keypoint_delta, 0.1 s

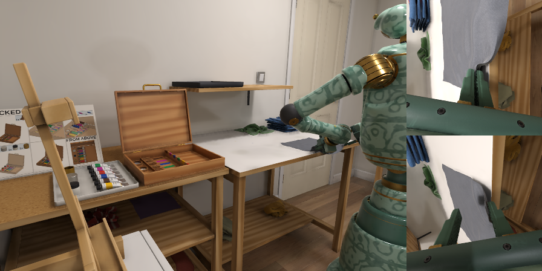R 807 358 1392, -60 54 59, 39 84 -38, 45. L 612 370 1282, -9 55 83, 6 84 -55, 3. Base. Camera 397, 0 23 97, 100 0 0

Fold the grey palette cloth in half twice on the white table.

R501502498502505499498497502 L500500500500504498500496502 B500500500
